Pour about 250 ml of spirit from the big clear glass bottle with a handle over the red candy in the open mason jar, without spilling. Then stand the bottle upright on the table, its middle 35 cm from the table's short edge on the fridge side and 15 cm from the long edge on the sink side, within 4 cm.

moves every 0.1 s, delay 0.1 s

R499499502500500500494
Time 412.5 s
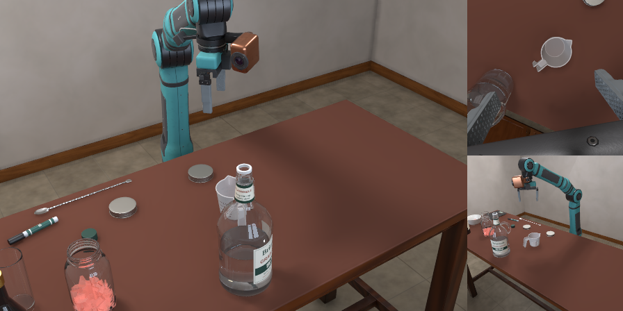C532 R486652555500600499523501597110

R499499499499500498500
R499499496499500496500
R499499489498500492500
R500500483497500488500
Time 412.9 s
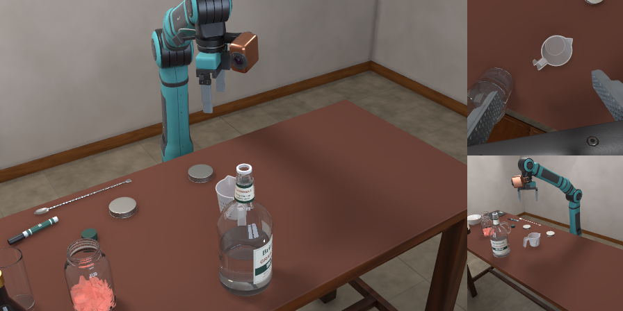C532 R486652554503600499523500597104

R500503474495500484500
R499506466494499480500
R498509459493499477500
R496513454493499475500
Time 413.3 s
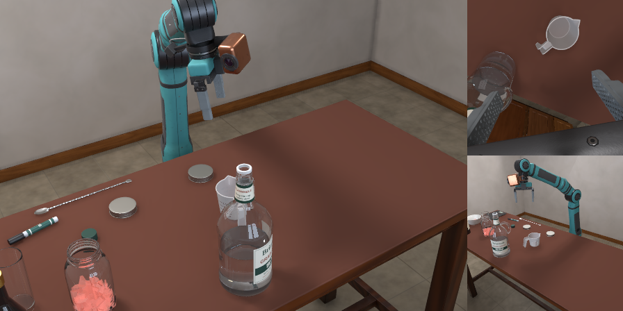C532 R487653546518598495523501597104

R496516451493500474500
R495518451493500473500
R495519450493500473500
R495521450492500474500
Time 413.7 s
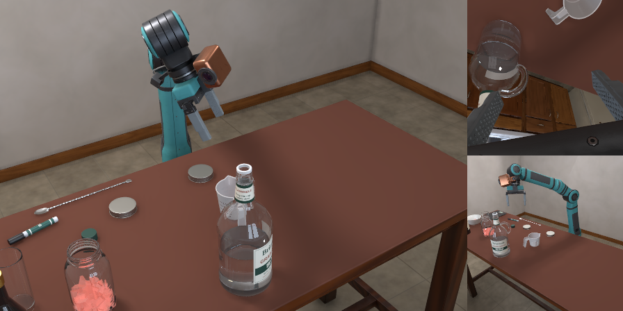C532 R486659529547588489522500597104

R495523450492500474500
R495525451492500474500
R496526454493500474500
R497526456493500474500
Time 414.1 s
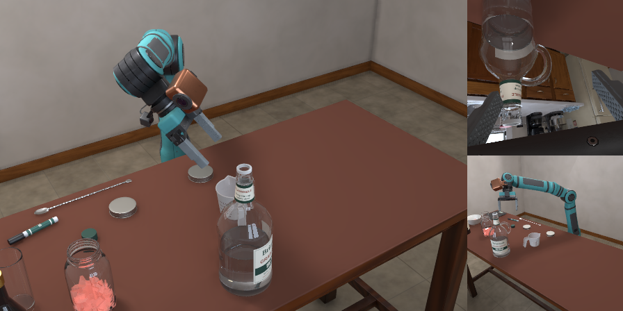C532 R485666514569571484522501598104

R498526459493500474500
R499526462493500474500
R501525467493499474500
R504525472493499474500
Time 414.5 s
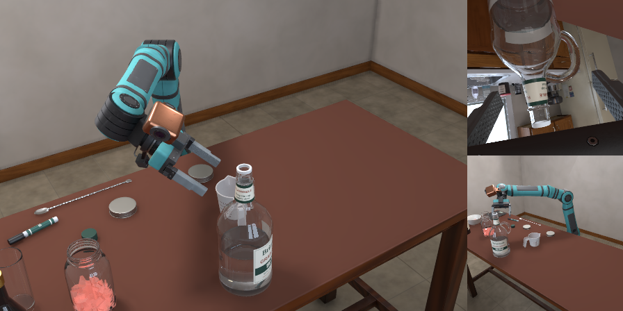C532 R486674502585549480522501598104

R505522477493500475500
R506518484494500478500
R505513490495500482500
R505510494496500486500
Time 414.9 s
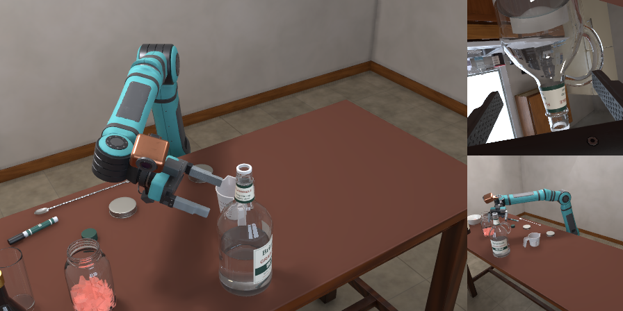C532 R488681496594526479522502598104

R503506497497500490500
hold
hold
R500499501500500499500
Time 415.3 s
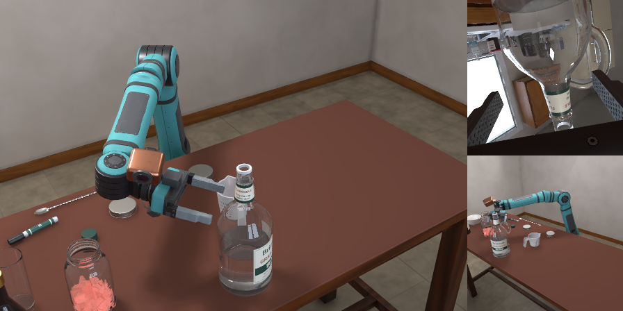C532 R489683495596517478522502598104

hold
hold
hold
R499498502
hold
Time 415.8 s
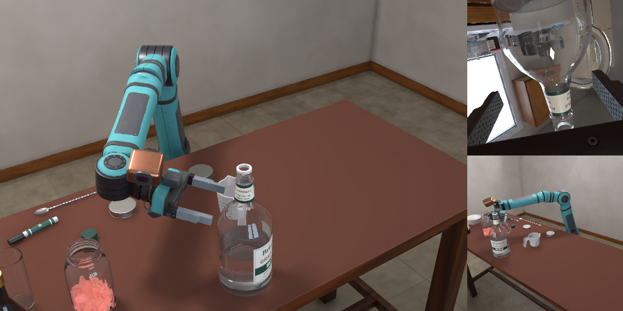C532 R489683495596517478522502598104

R499496503
R499496504
hold
hold
hold
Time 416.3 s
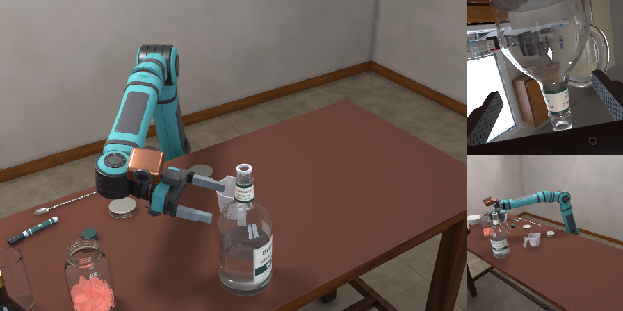C532 R489682495596517478522502598104

R499499501
R503501501
R508502500
R516503501
R522504501
R526504501
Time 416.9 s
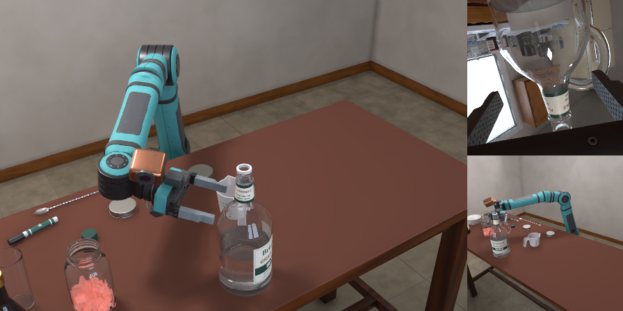C532 R491683495596517478522502598104

R527504499
R526503497500501500500
R525503496
R523502496
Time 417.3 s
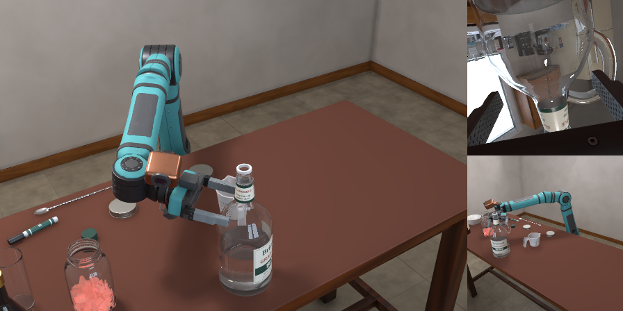C532 R500685494596517478522502598104

R520502496
R517501497
R513500498499500500497
R508497499496500501500
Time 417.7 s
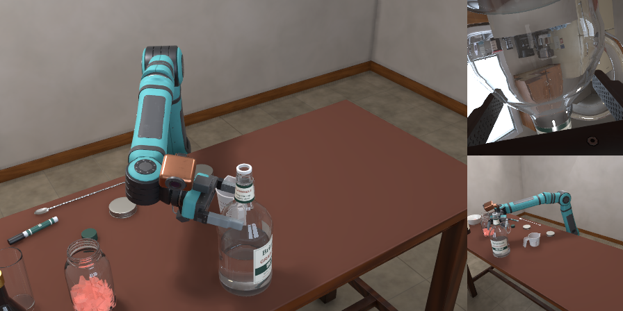C532 R506686493596517477523502597103

R504494501493500502493
R502491502490500502500
R500489502489500503489
R500489503489500503500
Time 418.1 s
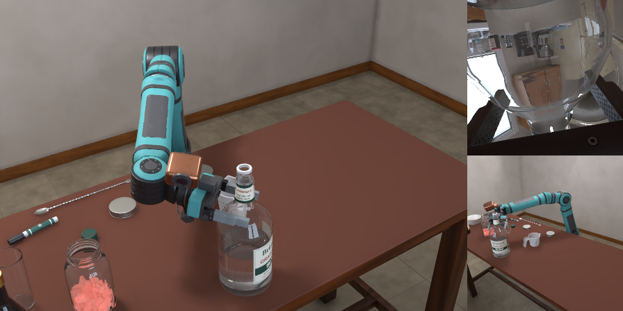C532 R508685493596517476522508597087

R500490503490500502489
R500491504492500502500
R500493504495500501460
R499495504497500501460
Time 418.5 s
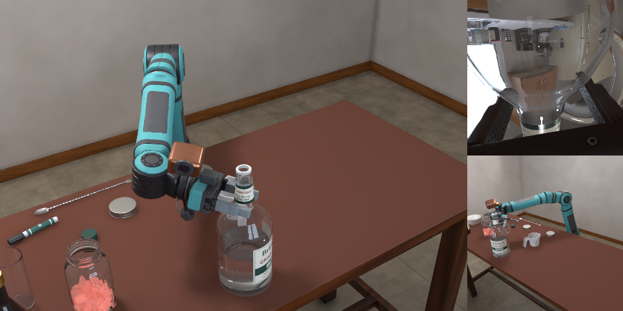C532 R508682494595517475522519596068

R499498503499500500490
R498498503499500500490
R498498502500500500490
R498498502500500500490
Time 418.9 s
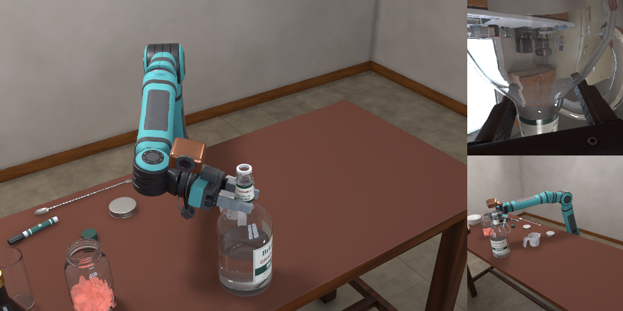C532 R508682494595517475522520596063

hold
hold
hold
hold
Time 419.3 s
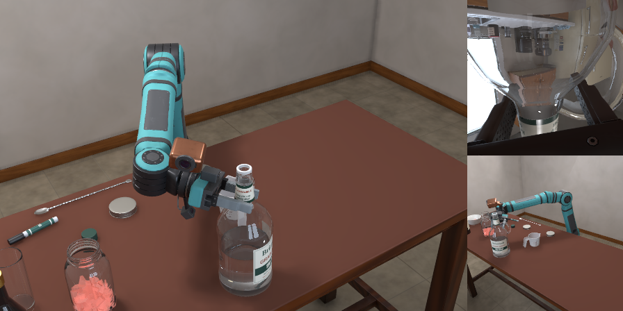C532 R508682494595517475522520596063

R497491502
R495483502501501499500
R490473502504504499500
R483463503507506498500
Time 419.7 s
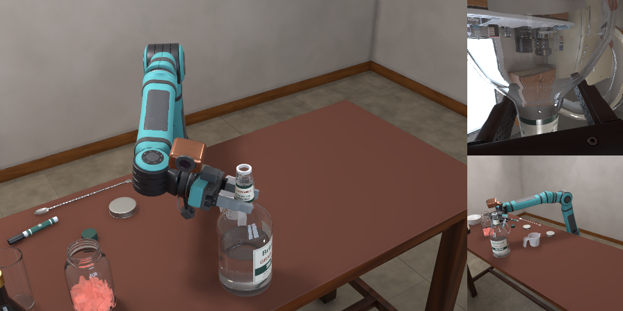C532 R508681494595518475522519596063

R475463503510510495500
R468465501513512494500
R463475499515514492500
R460482499517515492500
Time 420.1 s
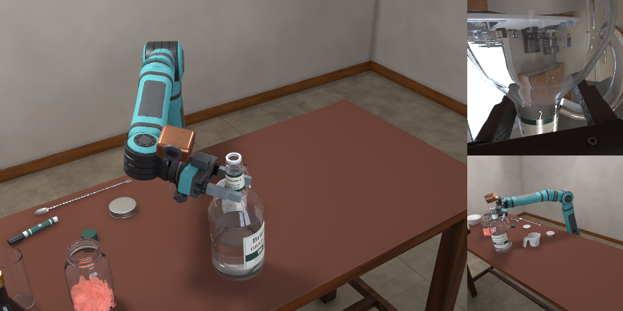C532 R501672494593518468532506595063

R459489499517515491500
R459494499517516490500
R459497499517515490500
R458500498518515489500
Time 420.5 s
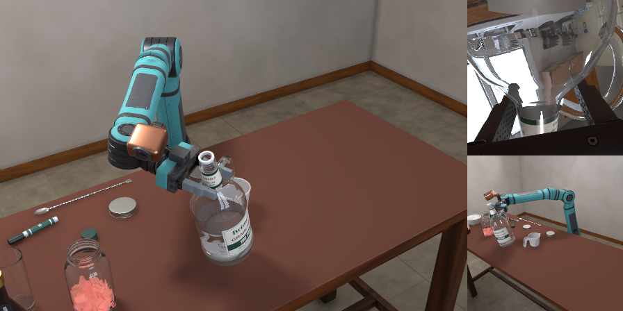C532 R489669493588517457546487588063

R458503498518515488500
R457504498517515487500
R457506498517515486500
R457508498518515485500
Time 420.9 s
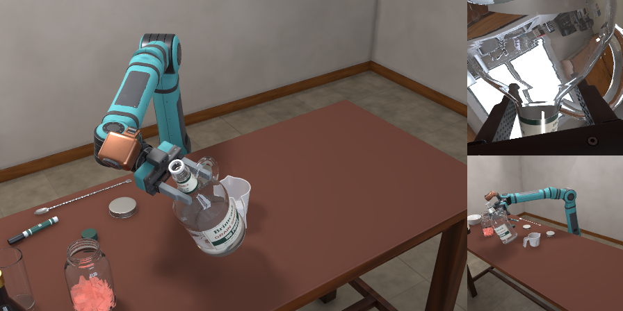C532 R477671492583516446556468577063

R456510497518514484500
R456511496517514483500
R456512496516514482500
R456516496516514481500
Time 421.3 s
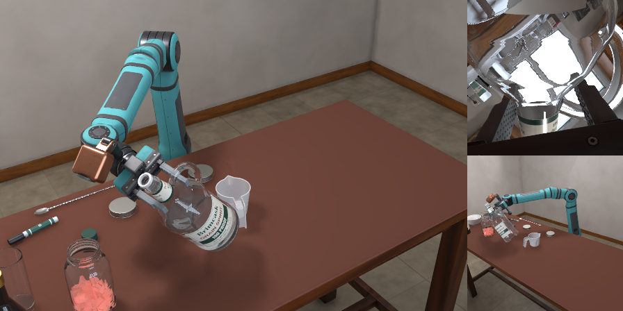C532 R464675490576515437561449561063

R456517495516513481500
R457519495516512480500
R460518495515510480500
R464518495514509480500
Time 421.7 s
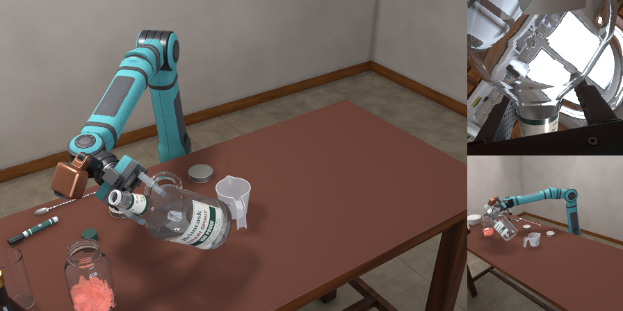C532 R451682488569513429559433545063

R470515495512508482500
R476514496511506483500
R482511497509503485500
R487508497507502487500
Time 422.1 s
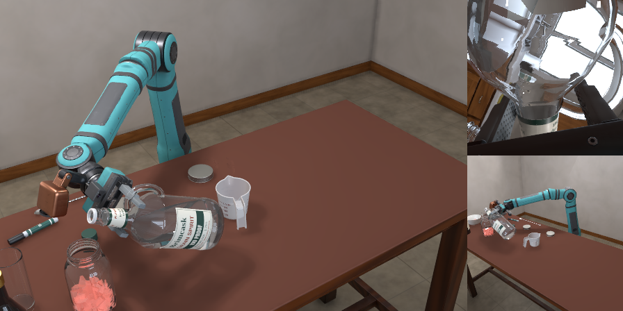C532 R442688485564511424552422533063

hold
R495500500
R498498501504500493500
hold
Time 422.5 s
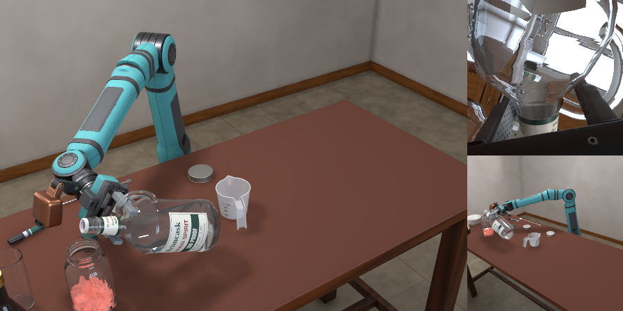C532 R440690484564510424549419531063

hold
hold
R499495502
hold
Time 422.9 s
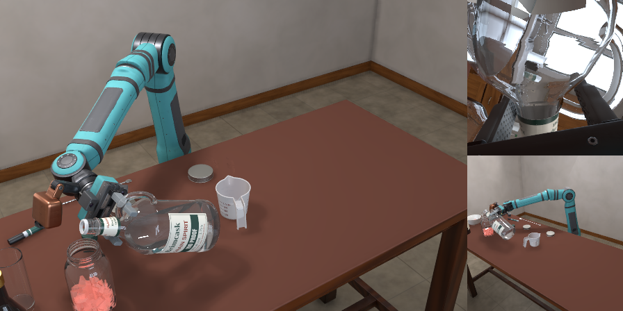C532 R440691484564510424549418530063

hold
hold
hold
hold
